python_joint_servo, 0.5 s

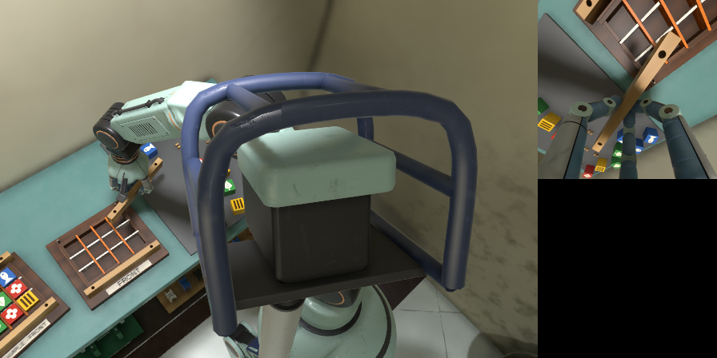R joints -21 27 101 -4 46 4, 459 181 107, 1 -1 -100, 94 35 0, 10, tips 0 -17 147, 8 8 143, -8 8 144. Torso joints 285. Base. Camera -106 386 1132, 32 -41 -85, -64 -76 12
arm.servo_j([-0.374, 0.469, 1.756, -0.078, 0.796, 0.068])
arm.gripper.move(0.010)
arm.move_thumb(0.000, -0.017, 0.147)
arm.move_index(0.008, 0.008, 0.143)
arm.move_middle(-0.008, 0.008, 0.144)
torso.move(0.285)
base.move(0.000, 0.000, 0.000)

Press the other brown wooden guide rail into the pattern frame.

arm.servo_j([-0.550, 0.665, 1.443, -0.090, 0.918, 0.547])
arm.gripper.move(0.000)
arm.move_thumb(0.000, -0.007, 0.143)
arm.move_index(0.005, 0.003, 0.141)
arm.move_middle(-0.004, 0.002, 0.140)
